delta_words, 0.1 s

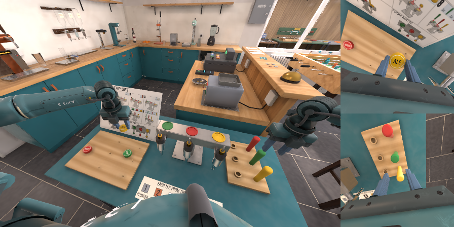R 412 405 254, 0 100 0, 96 0 -29, 46. L -231 406 385, 0 99 12, 100 0 -1, 41. Base. Head 11 40. Camera 590, 0 64 76, 100 0 0

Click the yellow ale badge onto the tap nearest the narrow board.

R right 0 L right 52 up 11 near 7 cw 2 close 10 B500500500
